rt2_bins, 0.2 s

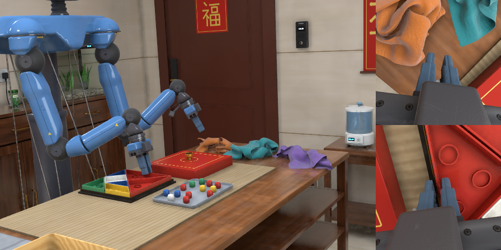R 445 1 865, 26 0 -97, -1 -100 0, 13. L 413 454 952, 35 26 -90, 55 -83 -2, 13. Base. Camera 1698 -1468 1386, -57 80 -18, 82 57 -6

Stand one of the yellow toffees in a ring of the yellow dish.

0 130 127 140 128 128 129 221 128 128 128 128 128 128 218 128 128 128
